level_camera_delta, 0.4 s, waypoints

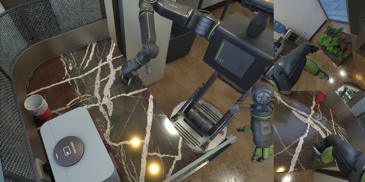R -44 853 631, 0 100 0, -99 0 -11, 23, tips 15 28 124, 21 66 125, 4 67 125, -12 67 122, -28 69 109. L 415 738 240, 0 100 2, -23 -2 97, 96, tips 15 13 123, 21 -106 124, 4 -106 125, -12 -107 121, -28 -104 102. Base. Camera 1822, -1 84 55, 100 1 0

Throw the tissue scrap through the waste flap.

R500503500500500500485t500506500i500490500m500491500r500491500l501491500 L500500500t500501500i500500500m500500500r500500500l500500500 B500500500
